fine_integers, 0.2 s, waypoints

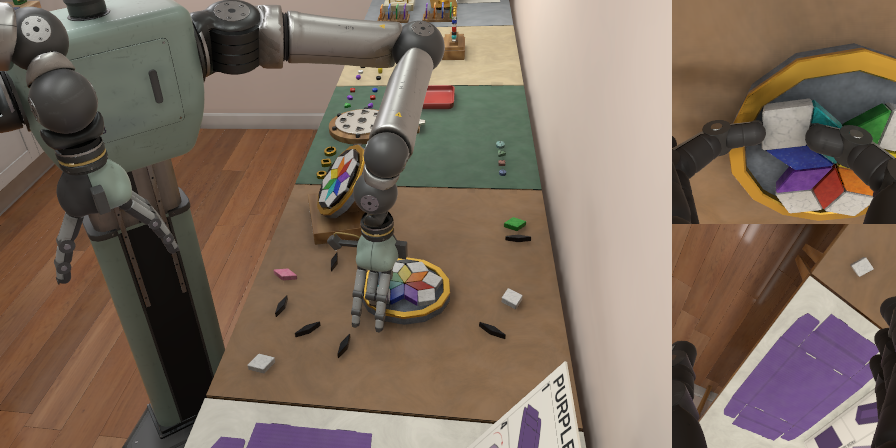R 398 -103 328, 0 0 -100, 0 100 0, 126, tips 0 -75 145, 23 74 147, 0 74 147, -23 74 147. L 398 332 31, 0 0 -100, -64 77 0, 26, tips 0 24 130, 23 -86 141, 0 -20 131, -23 -87 140. Base. Camera 1191 -153 851, -73 37 -57, 50 86 -8
39787,-10310,32767,-14,-31392,27,12610,0,-7530,14509,2303,7362,14675,0,7362,14674,-2303,7362,14675,39825,33245,3120,-10671,29495,26,2565,0,2357,12966,2303,-8620,14112,0,-1978,13085,-2303,-8741,13991,0,0,0

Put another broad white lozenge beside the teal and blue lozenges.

39783,-10342,32765,-14,-31402,10,12610,0,-7528,14510,2303,7360,14675,0,7360,14675,-2303,7360,14675,39794,33179,3120,-10660,29503,24,2555,0,2456,12966,2303,-8611,14120,0,-1978,13086,-2303,-8706,14012,-7,-2,-4
